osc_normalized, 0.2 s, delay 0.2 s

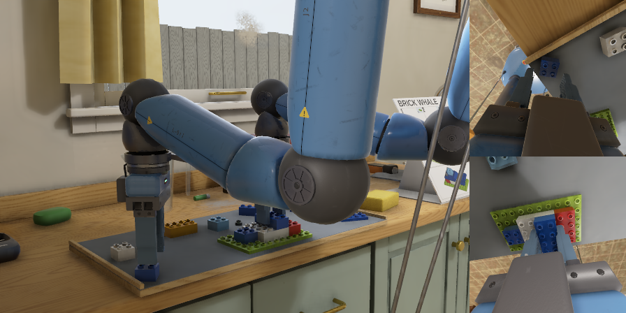R 445 -11 57, 1 0 -100, 1 -100 0, 30. L 407 269 58, 0 0 -100, 77 -64 0, 47. Base. Camera -271 624 303, 79 -60 -14, -61 -79 -2

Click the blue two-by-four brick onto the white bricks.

[0.001, -0.001, 0.028, 0.002, 0.006, 0.001, 0.04, 0.000, 0.000, 0.000, 0.000, 0.000, 0.000, -0.01, 0.000, 0.000, 0.000]
